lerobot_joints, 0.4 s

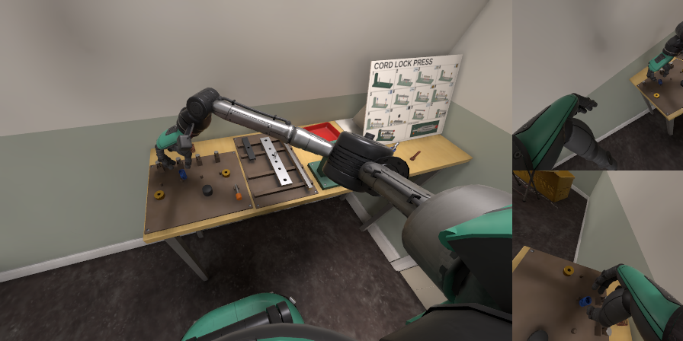R joints 71 19 -66 81 71 -62 -16, 549 60 65, 0 0 -100, 37 93 0, 30, tips 15 24 125, 24 69 126, 6 69 125, -10 40 66, -21 39 60. L joints 94 101 -41 129 101 -91 32, 351 350 370, 0 0 -100, -100 0 0, 96, tips 15 12 123, 21 -106 124, 4 -106 125, -13 -107 122, -28 -104 102. Torso joints 221. Base. Head -18 42. Camera 144 -25 480, 60 -23 -77, -31 -95 5
{"right_j1.pos": 70.7, "right_j2.pos": 19.1, "right_j3.pos": -66.2, "right_j4.pos": 80.8, "right_j5.pos": 70.9, "right_j6.pos": -62.3, "right_j7.pos": -16.0, "right_grip.pos": 31, "right_thumb_x.pos": 15.1, "right_thumb_y.pos": 24.2, "right_thumb_z.pos": 124.8, "right_index_x.pos": 23.8, "right_index_y.pos": 69.1, "right_index_z.pos": 125.5, "right_middle_x.pos": 5.9, "right_middle_y.pos": 69.2, "right_middle_z.pos": 125.1, "right_ring_x.pos": -9.6, "right_ring_y.pos": 39.9, "right_ring_z.pos": 66.2, "right_little_x.pos": -21.3, "right_little_y.pos": 39.2, "right_little_z.pos": 59.5, "left_j1.pos": 93.9, "left_j2.pos": 100.7, "left_j3.pos": -40.9, "left_j4.pos": 129.0, "left_j5.pos": 100.6, "left_j6.pos": -91.5, "left_j7.pos": 31.7, "left_grip.pos": 100, "left_thumb_x.pos": 15.1, "left_thumb_y.pos": 12.0, "left_thumb_z.pos": 123.1, "left_index_x.pos": 21.1, "left_index_y.pos": -105.7, "left_index_z.pos": 124.2, "left_middle_x.pos": 4.0, "left_middle_y.pos": -106.2, "left_middle_z.pos": 125.3, "left_ring_x.pos": -12.5, "left_ring_y.pos": -106.9, "left_ring_z.pos": 121.5, "left_little_x.pos": -28.1, "left_little_y.pos": -104.4, "left_little_z.pos": 102.2, "t1.pos": 221.2, "forward.pos": 0.0, "left.pos": 0.0, "turn_left.pos": 0.0, "pan.pos": -18.0, "tilt.pos": 42.1}

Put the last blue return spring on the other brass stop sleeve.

{"right_j1.pos": 69.9, "right_j2.pos": 18.8, "right_j3.pos": -66.6, "right_j4.pos": 79.8, "right_j5.pos": 70.7, "right_j6.pos": -61.3, "right_j7.pos": -16.9, "right_grip.pos": 31, "right_thumb_x.pos": 14.4, "right_thumb_y.pos": 23.7, "right_thumb_z.pos": 124.8, "right_index_x.pos": 23.8, "right_index_y.pos": 69.6, "right_index_z.pos": 125.5, "right_middle_x.pos": 5.9, "right_middle_y.pos": 69.2, "right_middle_z.pos": 125.1, "right_ring_x.pos": -9.6, "right_ring_y.pos": 39.9, "right_ring_z.pos": 65.4, "right_little_x.pos": -21.4, "right_little_y.pos": 39.0, "right_little_z.pos": 59.2, "left_j1.pos": 93.9, "left_j2.pos": 100.7, "left_j3.pos": -40.9, "left_j4.pos": 129.0, "left_j5.pos": 100.6, "left_j6.pos": -91.5, "left_j7.pos": 31.7, "left_grip.pos": 100, "left_thumb_x.pos": 15.1, "left_thumb_y.pos": 12.0, "left_thumb_z.pos": 123.1, "left_index_x.pos": 21.1, "left_index_y.pos": -105.7, "left_index_z.pos": 124.2, "left_middle_x.pos": 4.0, "left_middle_y.pos": -106.2, "left_middle_z.pos": 125.3, "left_ring_x.pos": -12.5, "left_ring_y.pos": -106.9, "left_ring_z.pos": 121.5, "left_little_x.pos": -28.1, "left_little_y.pos": -104.4, "left_little_z.pos": 102.2, "t1.pos": 221.2, "forward.pos": 0.2, "left.pos": 0.0, "turn_left.pos": 0.0, "pan.pos": -18.0, "tilt.pos": 42.0}
